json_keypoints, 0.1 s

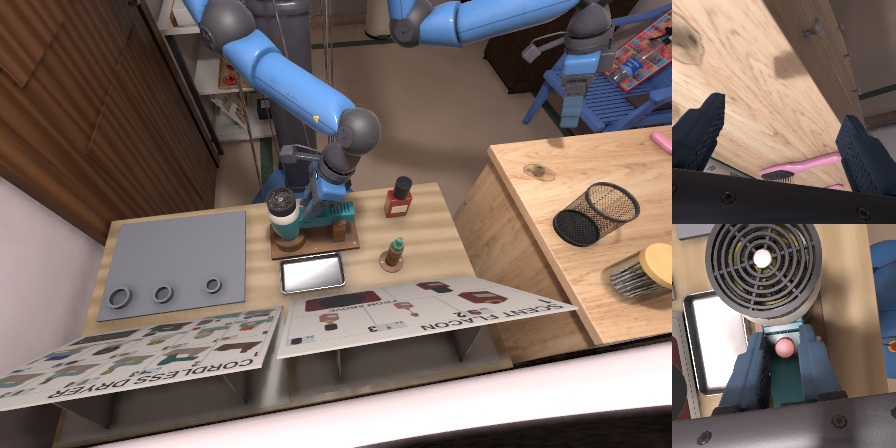R 477 36 918, 2 -42 -91, -100 -6 1, 27. L 360 620 1045, 24 35 -90, -79 62 3, 94. Base. Camera 843 52 1461, -51 6 -86, 11 99 1
{"right": {"points": [474.7, 87.2, 1026.8, 500.2, 37.7, 918.0, 453.8, 34.9, 918.3]}, "left": {"points": [330.4, 577.7, 1153.6, 314.8, 654.9, 1046.6, 404.5, 584.6, 1043.5]}, "base": [0.0, 0.0, 0.000]}

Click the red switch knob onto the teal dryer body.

{"right": {"points": [473.9, 87.0, 1043.5, 499.4, 37.5, 934.7, 453.0, 34.7, 935.0]}, "left": {"points": [330.2, 577.6, 1153.6, 314.6, 654.8, 1046.6, 404.3, 584.5, 1043.5]}, "base": [0.1, 0.1, 0.000]}
